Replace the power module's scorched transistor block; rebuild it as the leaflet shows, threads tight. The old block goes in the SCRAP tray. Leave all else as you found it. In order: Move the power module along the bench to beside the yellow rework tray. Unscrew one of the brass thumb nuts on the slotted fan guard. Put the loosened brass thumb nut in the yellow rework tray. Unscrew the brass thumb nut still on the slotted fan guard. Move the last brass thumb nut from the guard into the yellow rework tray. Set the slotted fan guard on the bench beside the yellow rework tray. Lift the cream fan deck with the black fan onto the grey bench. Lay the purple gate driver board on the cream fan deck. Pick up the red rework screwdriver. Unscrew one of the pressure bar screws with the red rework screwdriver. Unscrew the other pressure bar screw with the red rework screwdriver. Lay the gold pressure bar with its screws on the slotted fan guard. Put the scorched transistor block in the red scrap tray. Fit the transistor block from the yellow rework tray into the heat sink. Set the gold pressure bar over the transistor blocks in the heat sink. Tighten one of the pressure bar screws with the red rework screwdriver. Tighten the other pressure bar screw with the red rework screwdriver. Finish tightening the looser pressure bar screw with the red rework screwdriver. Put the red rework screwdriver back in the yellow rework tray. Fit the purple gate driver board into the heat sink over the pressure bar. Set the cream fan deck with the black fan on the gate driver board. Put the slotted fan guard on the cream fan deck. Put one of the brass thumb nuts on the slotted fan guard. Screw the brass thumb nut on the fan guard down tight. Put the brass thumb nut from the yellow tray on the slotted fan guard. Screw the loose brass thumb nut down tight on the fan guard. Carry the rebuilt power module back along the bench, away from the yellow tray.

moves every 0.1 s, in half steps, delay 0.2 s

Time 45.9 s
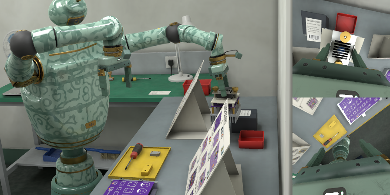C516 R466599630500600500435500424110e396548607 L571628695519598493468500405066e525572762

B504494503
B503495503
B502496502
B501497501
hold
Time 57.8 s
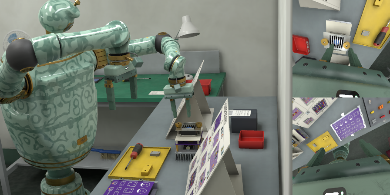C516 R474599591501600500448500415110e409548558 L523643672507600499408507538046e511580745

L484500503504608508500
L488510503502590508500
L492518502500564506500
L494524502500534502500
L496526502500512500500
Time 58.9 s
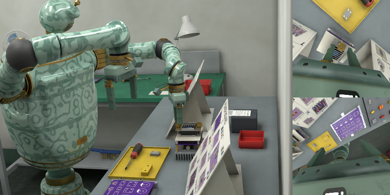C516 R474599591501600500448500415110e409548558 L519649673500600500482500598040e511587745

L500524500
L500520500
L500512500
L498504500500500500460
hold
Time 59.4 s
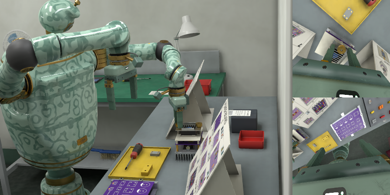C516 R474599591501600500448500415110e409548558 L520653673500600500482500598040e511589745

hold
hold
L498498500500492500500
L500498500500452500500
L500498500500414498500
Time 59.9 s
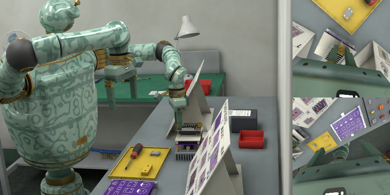C516 R474599591501600500448500415110e409548558 L519654673500600500482500598023e511589745

L500498500500432498500
L500498500500472500500
hold
hold
L500498500500454500500
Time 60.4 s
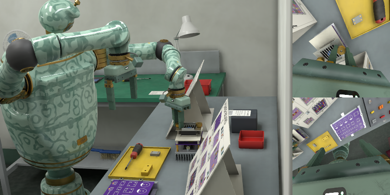C516 R474599591501600500448500415110e409548558 L519654673500600500442500581023e511588745

L498498500500408498500
L500498500502386498500
L500498500502384498500e502478496
L500498500502384498500
L500498500502384498500
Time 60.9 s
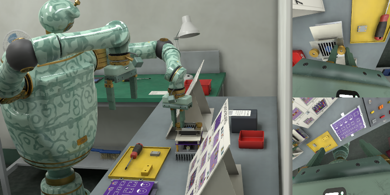C516 R474599591501600500448500415110e409548558 L519654673500600500409500541023e511586744

L500498500500384498500
L500498500500384498500
L500498500502386498500
L500498500502384498500
L500498500502384498500e502478492
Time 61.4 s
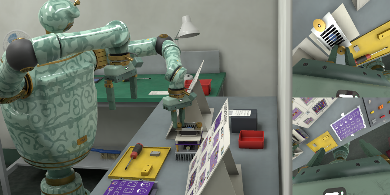C516 R474599591501600500448500415110e409548558 L519653673500600500419500441023e511582743

L500498500502386498500
L500498500502386496500
L500498500502384496500
L500498500502384498500
L500498500502392500500
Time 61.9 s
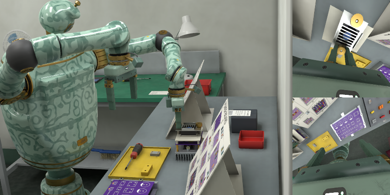C516 R474599591501600500448500415110e409549558 L519653673500600499510499401023e511577742

L500498500502432500500
L500498500502474500500
hold
L500498500502500500500
hold
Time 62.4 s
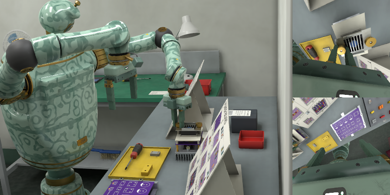C516 R474599591501600500448500415110e409549558 L519653673500600499574499433023e511574741

L500498500502500500512
hold
hold
hold
L498500502500508500500
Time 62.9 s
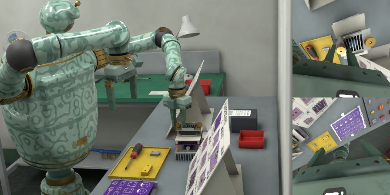C516 R474599591501600500448500415110e409549558 L520653673500600500574500433035e511574741

L498500502500550500500
L498500500500594500500
L500498500500618502500
L500498500500622502500e500514504
L498500502500622502500
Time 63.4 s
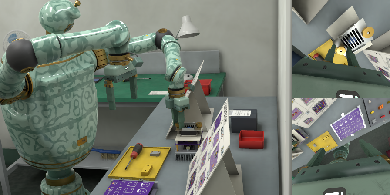C516 R474599591501600500448500415110e409549558 L519653673500600500537500407035e511575741

L498500500498622502500
L500500500498624502500
L500500500500624500500
L500500502500622500500
L498498502500622502500
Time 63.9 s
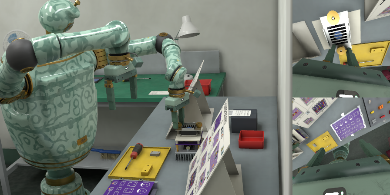C516 R474599591501600500448500415110e409548558 L519653673500600500433500426035e511580743

L498498500498622502500
L500500500498622502500e500512500
L500500500500622500500
L500498500500624500500
L498498500498624500500
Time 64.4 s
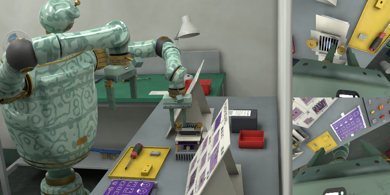C516 R474599591501600500448500415110e409548558 L520653673500600500404500526035e511585744

L498500502498622502500
L498500502500622502500
L500500500500622500500
L500500500500622500500
L498500500500622502500
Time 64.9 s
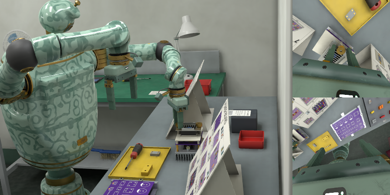C516 R474599591501600500448500415110e409548558 L519653673500600500481500598035e511589745

L498500500498622502500e498510500
L500498500498622502500
L500498500498622500500
L500500500498622500500
L500500502500624502500
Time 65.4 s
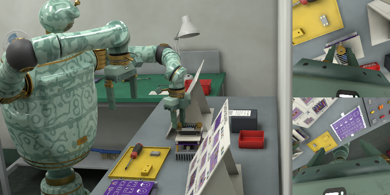C516 R474599591501600500448500415110e409548558 L519653673500600500579500561035e510593745

L498500500500614502500
L498498500500574500500
L500498500500530500465
hold
hold
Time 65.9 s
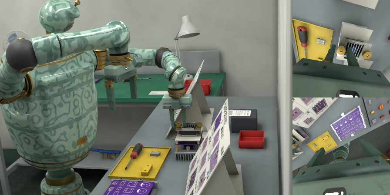C516 R474599591501600500448500415110e409548558 L519653673500600500597500477032e510597745

hold
L500500500500490500500
L500500500500452500500
L500500500500410500500
L500500500500388498500
L500500500500384498500
